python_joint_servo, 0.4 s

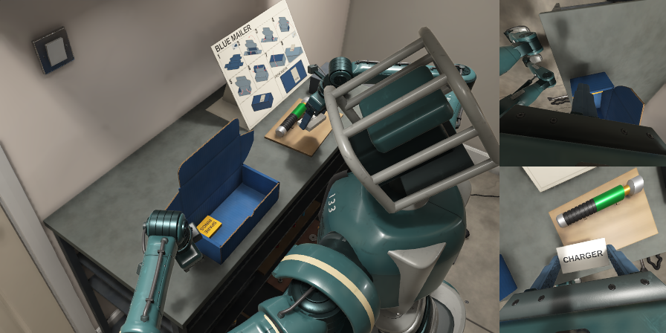R joints 94 88 -94 119 79 -76 38, 413 -409 108, 31 -3 -95, -11 -99 0, 84. L joints 83 71 -78 130 94 -73 129, 377 199 130, 17 -34 -92, 92 -28 27, 0. Torso joints 288. Base. Camera -71 588 979, 42 -57 -70, -80 -59 1
right.servo_j([1.646, 1.540, -1.639, 2.076, 1.380, -1.321, 0.671])
right.gripper.move(0.084)
left.servo_j([1.454, 1.234, -1.365, 2.263, 1.637, -1.278, 2.257])
left.gripper.move(0.000)
torso.move(0.288)
base.move(0.000, 0.000, 0.000)

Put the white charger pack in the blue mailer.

right.servo_j([1.815, 1.358, -1.780, 2.253, 1.365, -1.379, 0.979])
right.gripper.move(0.083)
left.servo_j([1.437, 1.232, -1.343, 2.262, 1.637, -1.286, 2.257])
torso.move(0.287)
